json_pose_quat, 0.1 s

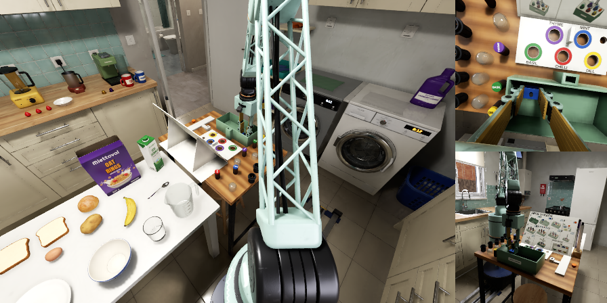R 588 -533 55, 0 0 -100, 100 1 0, 39. Base. Camera 39 152 729, 52 -51 -69, -70 -71 0
{"arm": {"position": [0.588, -0.533, 0.055], "rotation": [0.002, 0.705, 0.710, 0.000], "gripper": 0.039}, "base": [0.000, 0.000, 0.000]}

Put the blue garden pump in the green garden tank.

{"arm": {"rotation": [0.001, 0.705, 0.710, -0.001], "gripper": 0.049}}
